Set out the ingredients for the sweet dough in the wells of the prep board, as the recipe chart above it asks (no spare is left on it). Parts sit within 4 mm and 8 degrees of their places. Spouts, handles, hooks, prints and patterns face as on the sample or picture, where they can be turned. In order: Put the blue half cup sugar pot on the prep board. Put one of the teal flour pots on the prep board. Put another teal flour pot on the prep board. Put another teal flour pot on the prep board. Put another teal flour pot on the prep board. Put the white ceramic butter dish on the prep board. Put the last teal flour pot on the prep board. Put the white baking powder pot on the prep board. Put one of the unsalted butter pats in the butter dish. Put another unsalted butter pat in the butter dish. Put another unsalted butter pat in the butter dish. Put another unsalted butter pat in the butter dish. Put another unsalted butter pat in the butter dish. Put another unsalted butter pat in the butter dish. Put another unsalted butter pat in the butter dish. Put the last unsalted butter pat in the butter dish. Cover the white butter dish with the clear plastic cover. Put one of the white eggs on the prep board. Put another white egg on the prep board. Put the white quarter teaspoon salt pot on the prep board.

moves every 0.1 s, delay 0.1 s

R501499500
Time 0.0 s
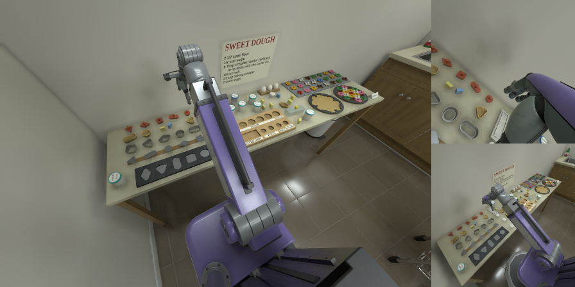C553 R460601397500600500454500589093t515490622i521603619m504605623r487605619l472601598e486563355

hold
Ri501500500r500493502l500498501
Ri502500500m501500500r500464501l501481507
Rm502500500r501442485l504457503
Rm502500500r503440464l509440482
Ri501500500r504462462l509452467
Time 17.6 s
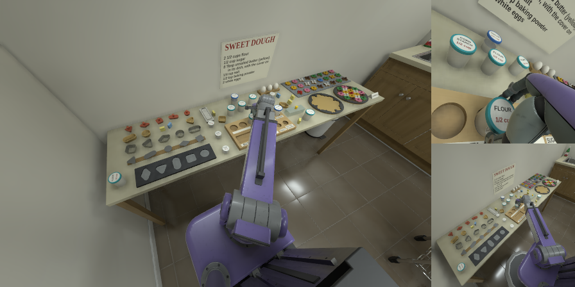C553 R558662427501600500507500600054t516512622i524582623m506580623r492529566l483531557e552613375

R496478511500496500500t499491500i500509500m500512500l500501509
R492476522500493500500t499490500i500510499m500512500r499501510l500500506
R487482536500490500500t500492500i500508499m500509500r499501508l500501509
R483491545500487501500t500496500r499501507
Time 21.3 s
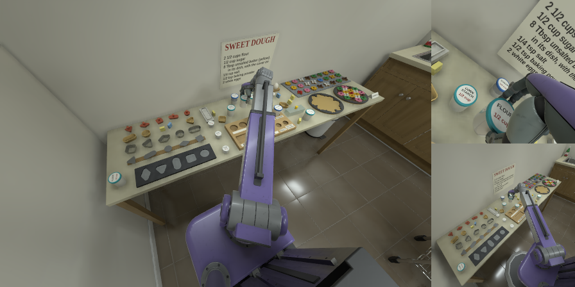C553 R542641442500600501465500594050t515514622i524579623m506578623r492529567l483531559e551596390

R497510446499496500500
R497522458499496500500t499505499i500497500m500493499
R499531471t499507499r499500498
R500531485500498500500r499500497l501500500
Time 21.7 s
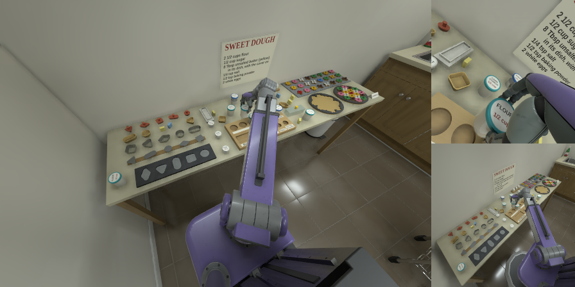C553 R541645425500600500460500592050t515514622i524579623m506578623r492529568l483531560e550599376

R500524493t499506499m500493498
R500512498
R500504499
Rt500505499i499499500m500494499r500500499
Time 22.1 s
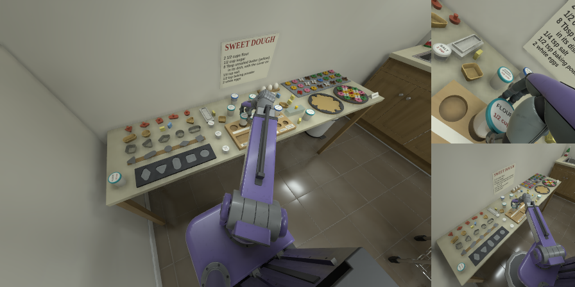C553 R542655421500600500459500591050t515514622i524579623m506577623r492529567l483530559e550608372

hold
hold
R500503499t500508499i500497500m500492498r500500498
R500507498r500500497l501500500
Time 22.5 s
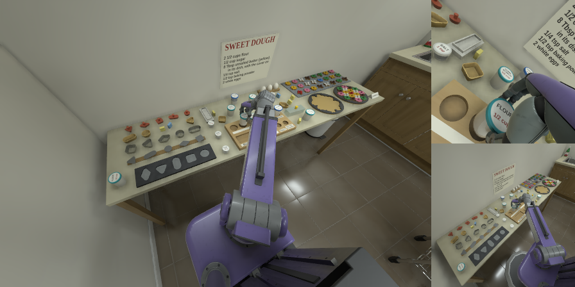C553 R542656420500600500459500591050t515514622i523579623m506578623r492529567l483530559e550608372

R500512498l501500499
R500513499
R500512500t499507499
R500509500
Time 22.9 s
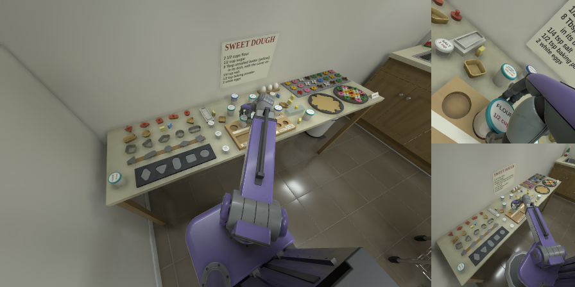C553 R542660420500600500459500591049t515513622i524579623m506577623r492529565l483530558e550611372

R500505499t499506499i500498500m500493499
Ri500499500l501501501
Rm500494499r499500500l501501502
Rt500506499m500493498
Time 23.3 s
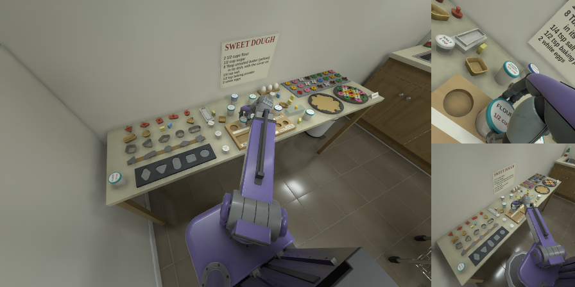C553 R542662420500600500459500591050t515514622i524579623m506577623r492529566l483531558e550613372

Rt500507499i499498500
Rt500504500i500499500m500496500r500500499l501500500
R500500500500501500500t499500500i501500500m500500501l500500499
R500500500500502500500t500499500i500501500m500501500
Rt500499500i500501500
Rt500499500i500501500m500501500
Rt500499500i500502500m500501500
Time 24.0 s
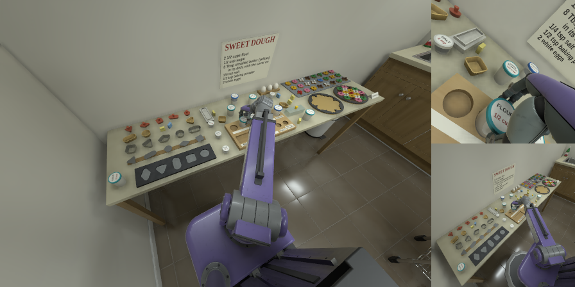C553 R542662420500600500460500592052t514512622i524580623m506579623r492529565l482531558e550613372

R500495500t500495500i500505500m500505500r500500501l501500501
R500487500500499500500t500493500i500508500m500510500r500501506l500500502
R503480508500498500500t501491499i500510499m500512499r500501507l500500505
R509476522t501490499i500511498m500512499r499501506l500501509
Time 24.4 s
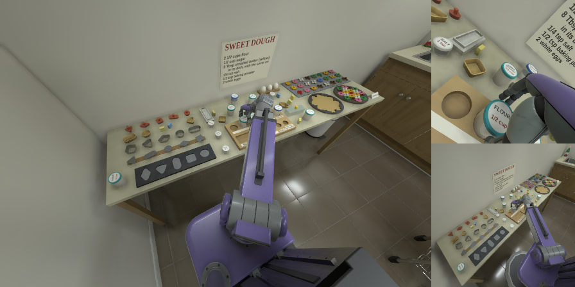C553 R541659420500600500460500592066t514506622i524587623m506587624r492530569l482531559e550612372

R515480537i500508498m500509499r499501507l500501509
R519489548t500496500r499501503l500500506
R521497553r500501503l500501504
R521499555500501500500
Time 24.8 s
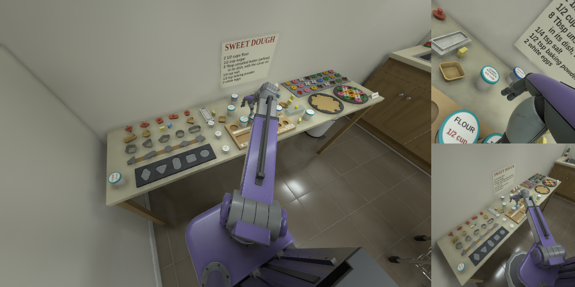C553 R547653436500600500459500591084t515498622i524596621m506597622r491531576l482531568e555606385

R521500555r500500501l500501502
R521500556
R522500555
R521500554
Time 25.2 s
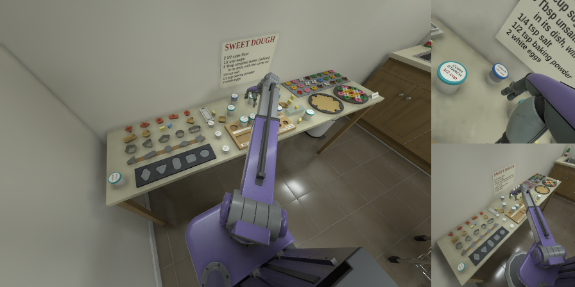C553 R556653458500600499459501591084t515498622i524597621m506597622r491531578l482532570e563605408

R520500552
R519500550
R516500542
R512501531
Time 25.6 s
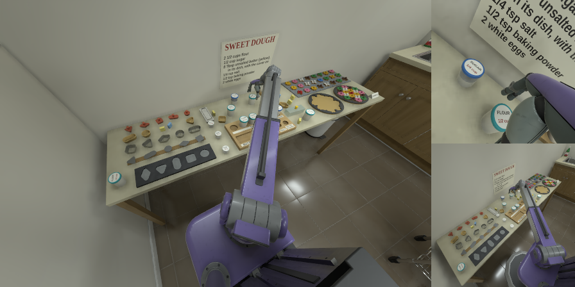C553 R563654478500600499459501591084t515498622i524597621m506597622r491531578l482532570e570605429

R507501518
hold
hold
R500499499
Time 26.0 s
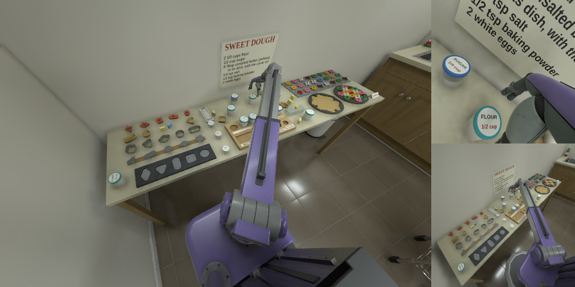C553 R566654485500600499459500591084t515498622i524597621m506597622r491531578l482532570e574606437

hold
R500501499t500502500i500498500m500497500
R499510498t500506500i499495501m500494500
R499520498t500509500i500492501m500491500
R499525498t500510500i500490501m500489500
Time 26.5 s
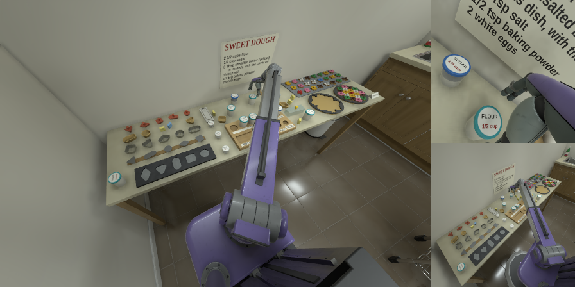C553 R566656485500600500460500591080t515500622i524594622m506595622r491531578l482532570e573607437

R500522499t500511500i500490501m500489500
R500515499t500508500i500491500m500490500
R500509499t500507500i500493500m500495500
Rt500502500i500499500m500499500
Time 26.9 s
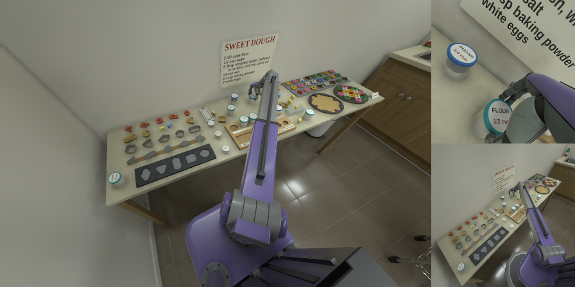C553 R566665485500600500460500591055t515512622i524582623m506582623r491531578l482532570e573615437

Rt500499500i499498500m500499500r500500499
Rt501505499i499495500m500495499r500499496l501500497
Rt501510499i499493500m500493499l502499496
Rr500499496
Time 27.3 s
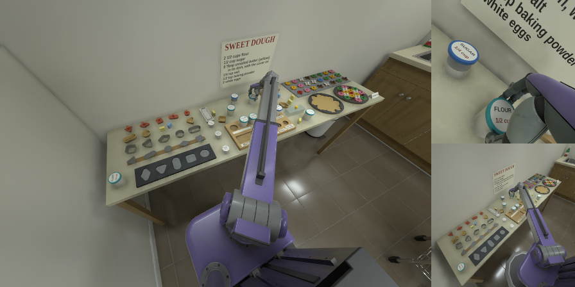C553 R566666485500600500460500591052t515512622i523580623m506579622r491531577l482532569e573616437

R500497499t500514498i500490500m500490499r500499496l502500496
R500490499t500515498r500499496l501499496
R500481498i500490499r500499496l501499496
R501468490500504500500t500513498i499493499m500493499r500499496l501499496
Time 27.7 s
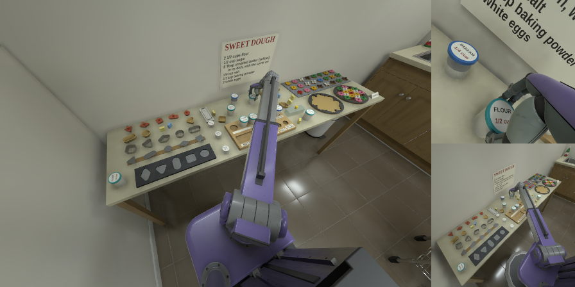C553 R566665485500600500460500591048t515513622i524577623m507577623r492530573l483531563e573615437

R502462480500508500500t500509498i499495499m500495499r500499496
R504465464500512500500t501506499i499497500m500496499r500499496
R506476451500515500500t500504499i500497500m499497499r500500496l500501500
R507487442500517500500t500503499i500497500r500501498l500501502
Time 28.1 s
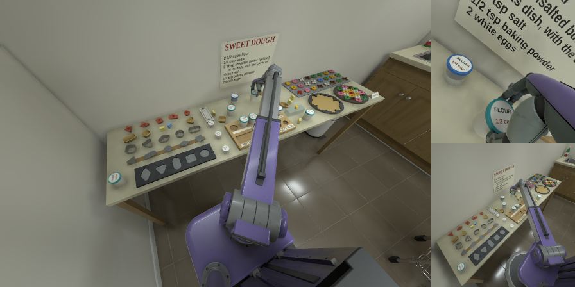C553 R567652478500600500468500595048t515514622i524577623m507577623r492529569l484530559e572604429

R507494440500518500500t500502500r500501500l500501504
R507498439500518500500r500501501
R507500439500517500500t500505499i499496500
R507505443499515500500t500507499r500500499
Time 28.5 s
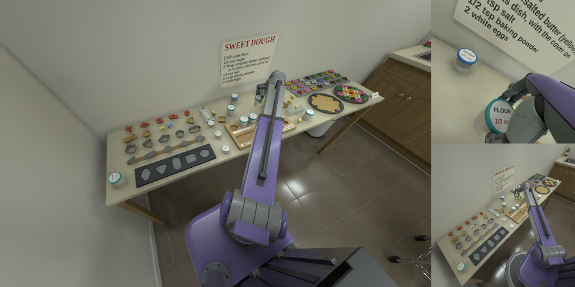C553 R570649452500600501495499600050t515512623i524577623m506577623r492530570l483531561e567602398

R506510450499513500500t500506499r500500498l500500501
R504515466499508499500t499505499
R502516482499504499500t499504499m501497500
R501511493r500500499
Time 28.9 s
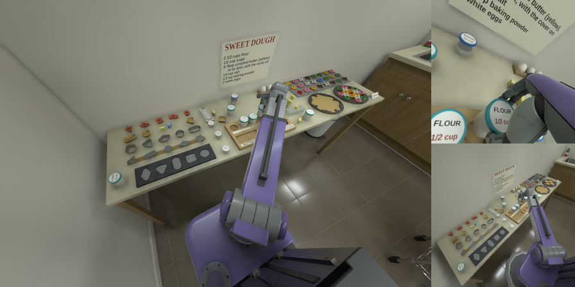C553 R572653436500600501509499600050t515513622i523578623m506577623r492530569l483531562e565605384

Rr499500500l501500502
Rt500503499r500500501
Rt500502499i500497499r500500501l500501503
Rr500500501l500501503
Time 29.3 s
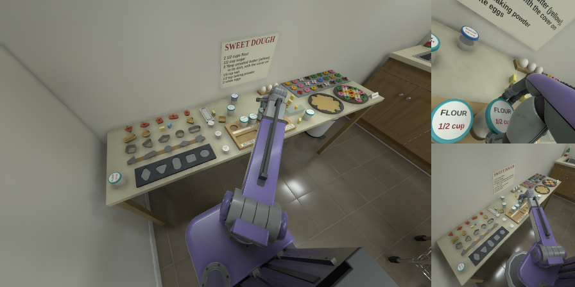C553 R573656434500600500510500599050t515513622i524578623m507578623r492530570l483531563e565607383

R499501500500499500500t500504499i500497500r499500501
R499505500500497500500t500509499i500495500m499495499r500500499l501500501
R500510499500496500500t500513498i499493500m499493498r500499496l501500498
R500513499l501500496
